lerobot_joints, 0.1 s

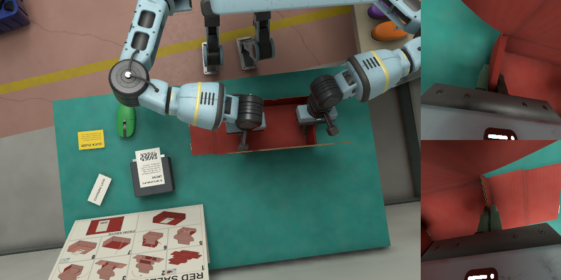R joints 138 26 -99 103 -88 83 -101, 524 -84 848, 16 -1 -99, -4 -100 0, 3. L joints 140 36 -106 116 -108 73 -99, 546 136 824, 42 -1 -91, -3 -100 0, 11. Torso joints 274. Base. Camera 603 -208 1869, -6 2 -100, 13 99 1
{"right_j1.pos": 138.2, "right_j2.pos": 26.3, "right_j3.pos": -98.6, "right_j4.pos": 103.4, "right_j5.pos": -88.0, "right_j6.pos": 82.9, "right_j7.pos": -101.3, "right_grip.pos": 2, "left_j1.pos": 139.5, "left_j2.pos": 36.1, "left_j3.pos": -106.5, "left_j4.pos": 115.5, "left_j5.pos": -107.9, "left_j6.pos": 73.0, "left_j7.pos": -98.6, "left_grip.pos": 10, "t1.pos": 273.8, "forward.pos": 0.0, "left.pos": 0.0, "turn_left.pos": 0.0}

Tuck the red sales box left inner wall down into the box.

{"right_j1.pos": 137.9, "right_j2.pos": 26.0, "right_j3.pos": -98.6, "right_j4.pos": 102.6, "right_j5.pos": -87.7, "right_j6.pos": 82.9, "right_j7.pos": -102.4, "right_grip.pos": 0, "left_j1.pos": 137.4, "left_j2.pos": 35.6, "left_j3.pos": -108.0, "left_j4.pos": 115.4, "left_j5.pos": -111.4, "left_j6.pos": 71.2, "left_j7.pos": -96.9, "left_grip.pos": 7, "t1.pos": 273.0, "forward.pos": 0.0, "left.pos": 0.0, "turn_left.pos": 0.0}
